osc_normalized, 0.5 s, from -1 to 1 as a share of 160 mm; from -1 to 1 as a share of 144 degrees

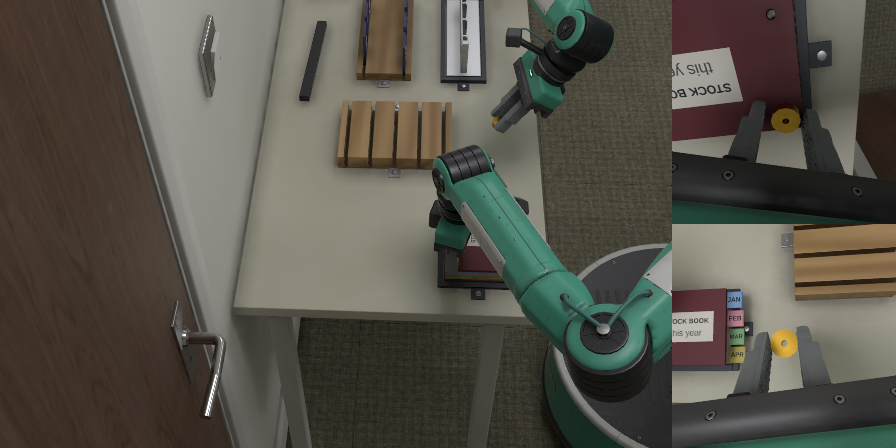R 455 -42 142, 57 7 -82, 13 -99 0, 23. L 532 191 52, 0 0 -100, 31 95 0, 34. Base. Camera 605 1166 1345, 8 -62 -78, -100 -6 -5

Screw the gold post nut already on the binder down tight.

[0.000, 0.000, 0.000, 0.000, 0.000, 0.000, 0.73, -0.002, 0.003, -0.001, -0.002, 0.000, 0.082, 0.39, 0.000, 0.000, 0.000]
